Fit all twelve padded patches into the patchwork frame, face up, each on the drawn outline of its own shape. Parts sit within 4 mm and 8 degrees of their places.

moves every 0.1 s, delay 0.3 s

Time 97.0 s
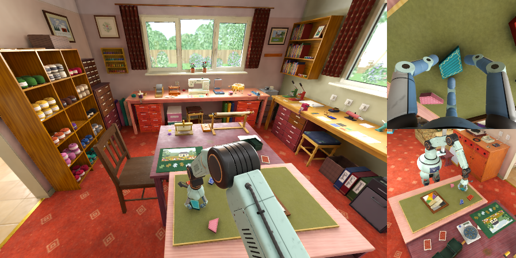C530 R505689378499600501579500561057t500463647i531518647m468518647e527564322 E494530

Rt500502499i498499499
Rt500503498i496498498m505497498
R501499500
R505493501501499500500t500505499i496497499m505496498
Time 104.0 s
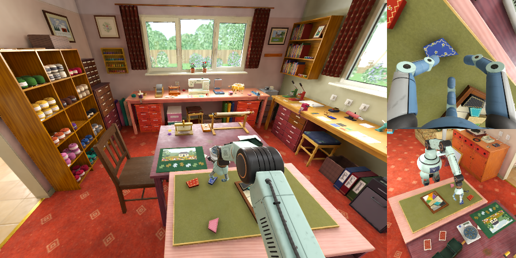C530 R542682419498598522596495528053t500465647i530517646m470517647e548575332 E494530

R493514502495503500500
R497510501497502500500
R499506501
hold
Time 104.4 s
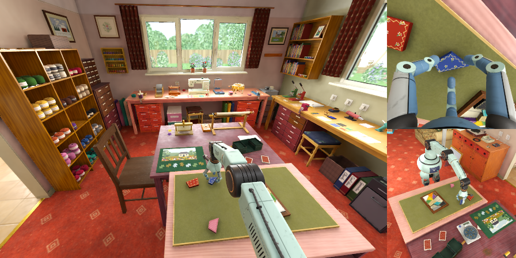C530 R534686421500600503599500515053t500465647i530517646m470517647e544597336 E494530

hold
hold
R501501500500499500500t500506500i491495500m505498500
R502501500
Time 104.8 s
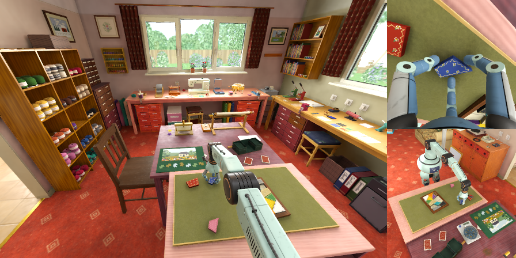C530 R533689421500600500599500514053t500465647i530517646m470517647e543605337 E494530

Rt500506500i496498500m505498500
Rt500506500i497498500m504497500
Rm504497500
R500499500501500500500t500503498i495497498m504497498
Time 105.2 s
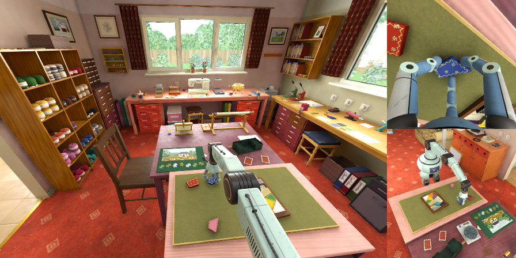C530 R534689421500600500599500515042t500470647i524513647m474516647e543605337 E494530

R502494499502498500500
R505488498503495500500
R511486497506490500500t500503499i497499499
R515489496509487500500
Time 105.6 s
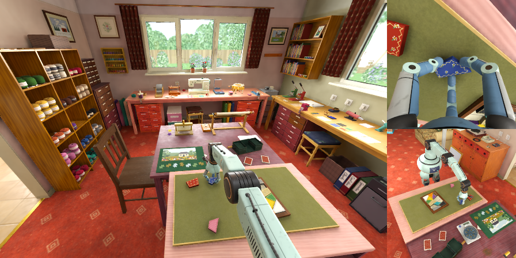C530 R534689421500600501599500515038t500473647i522513646m476515647e543604337 E494530

R517491495510486499500
R518492495511484498500
R518493495511484497500
R518495494510485496500
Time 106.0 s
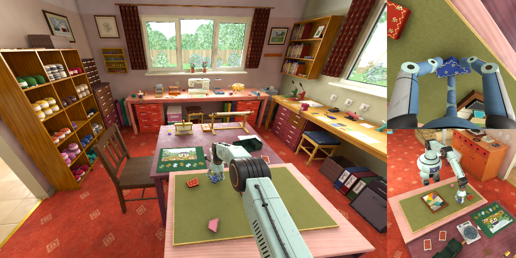C530 R539684420499599512595498530038t500473646i522513646m475514646e546587335 E494530

R519495495508484495500
R519495495508484495500
R518496495507484494500
R520496495507484493500
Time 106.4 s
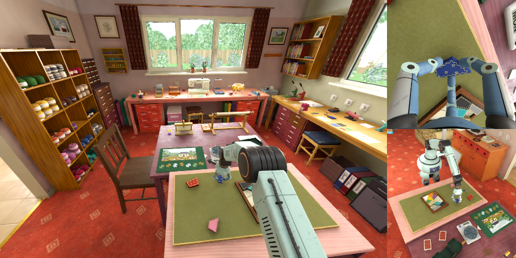C530 R547681418499596527585486551038t500473646i522513646m475514646e550572331 E494530

R520497496506484492500
R520497495504484492500
R520497495503484491500
R520497495502484491500
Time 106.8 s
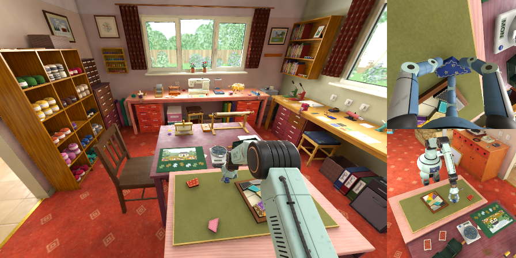C530 R556679416500593538568472568038t500473646i522513646m475514646e554565328 E494530

R521498495501484491500
R521497496500484491500
R520497496499484490500
R521498495499483490500
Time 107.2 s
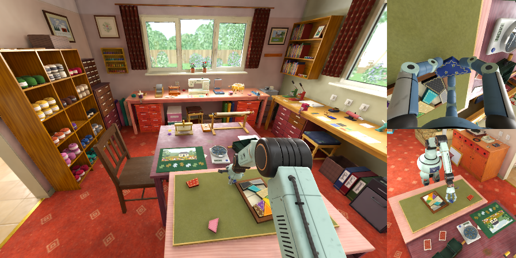C530 R564678415502591542548462579038t500473646i522513646m475514646e558562326 E494530

R521499495499483491500
R521499496498484491500
R520499496498484491500
R521499496497484491500
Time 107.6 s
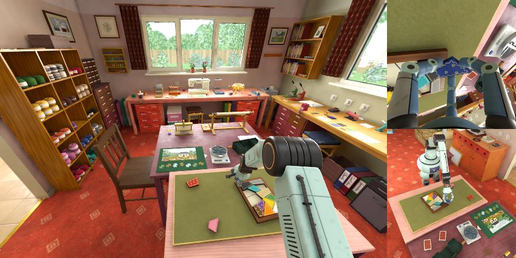C530 R574677412505590543516457589038t500473646i522513646m475514646e562560325 E494530

R521499496496484491500
R521499496494484492500
R520499496493483493500
R520499496492484494500
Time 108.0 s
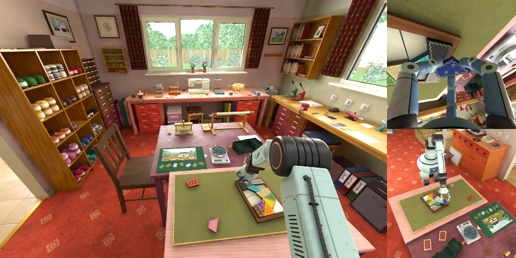C530 R583676410507591541489460591038t500473646i522513646m475514646e566560324 E494530

R520500496491484495500
R519501497491484496500
R519501497490484497500
R518501497490485497500
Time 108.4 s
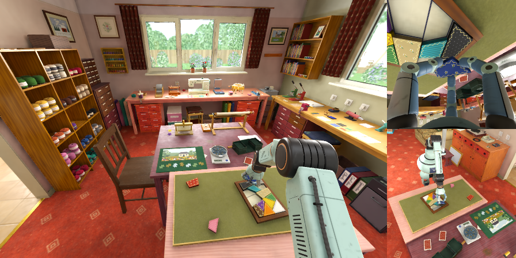C530 R591676409507594533465471589038t500473646i522513646m475514646e571561324 E494530

R518502497490485498500
R518503497489485500500
R517504498488485501500
R516506498489486502500
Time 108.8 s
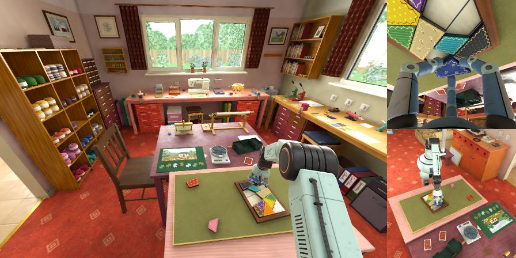C530 R601677407505598519441488580038t500473646i522513646m475514646e576566326 E494530

R512510498492490502500
R507512499495494501500
R504510500498497500500
R501505500
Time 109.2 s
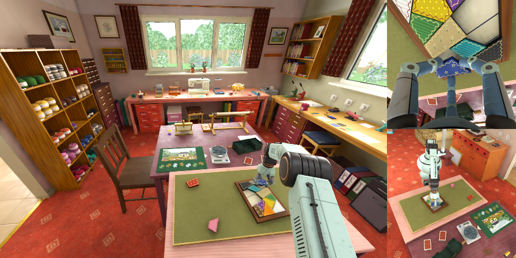C530 R608679405501600503425498566038t500473646i522513646m475514646e581577329 E494530

R500502500500500500500
hold
hold
hold
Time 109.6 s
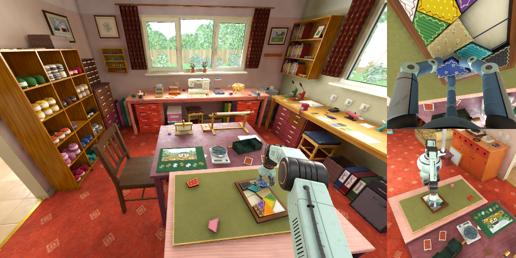C530 R609682405500600500422500563038t500473646i522513646m475514646e582584330 E494530

R499502499500498501500
R499504498501496501500
R499504499
R500503500500499500500
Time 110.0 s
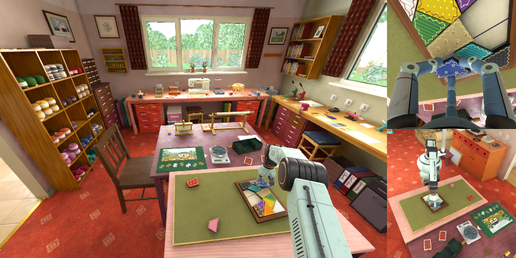C530 R609682405500600500422500563038t500473646i522513646m475514646e582584330 E494530

R500503500
R500503499
R500503499
R500503500
